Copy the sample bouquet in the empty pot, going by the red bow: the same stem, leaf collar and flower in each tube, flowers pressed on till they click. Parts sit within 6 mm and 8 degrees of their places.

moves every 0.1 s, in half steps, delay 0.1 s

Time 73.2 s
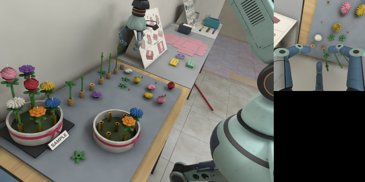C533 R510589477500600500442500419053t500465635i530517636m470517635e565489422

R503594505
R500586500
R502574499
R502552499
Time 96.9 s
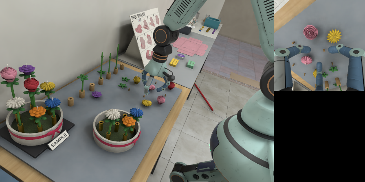C533 R536613428500600500401500489053t500466636i530518635m470517636e571474404

R500480487500472500500
R499486485500466500500
R496492484500464500500
R496496484500464500500
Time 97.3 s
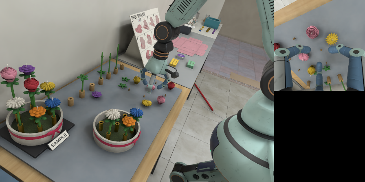C533 R536609425500600500406500467053t500466636i530518635m470517636e573471401

R496496484500464500500
R499498485500466500500
R499500485500466500500
R498500483499464498500
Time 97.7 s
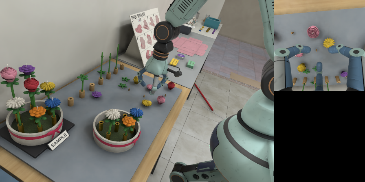C533 R535608422500600500418500443053t500466636i530518635m470517636e573471399

R498500483499464498500
R496502484500464500500
R499504485500464500500
R499506485500466500500
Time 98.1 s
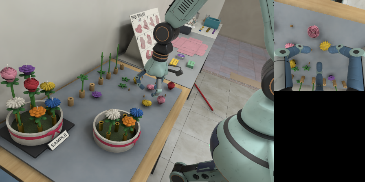C533 R535608418500600500437500422053t500466636i530518635m470517636e573471398

R498508483500466500500
R497512486500466500500
R498518488500472500500
R500522491500482500500
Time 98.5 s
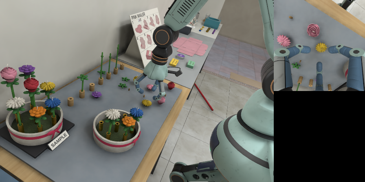C533 R534611415500600500459500409053t500466636i530518635m470517636e571472397

R500514496500492500500
hold
hold
R498518501
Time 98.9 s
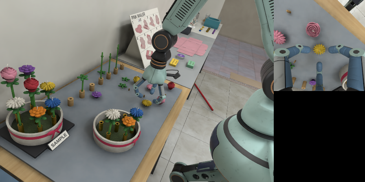C533 R534613414500600500465500406053t500466636i530518635m470517636e569473398

R497534499
R497536499
R498526501t500504498i496497497m504497497
R500514500t500505497
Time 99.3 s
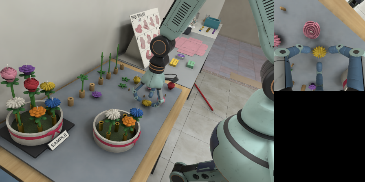C533 R534619414501600500464500407052t500466636i530518635m470517636e564477400

R500506500m504498497
Ri497498499m503499499
Ri495497500m505498500
hold
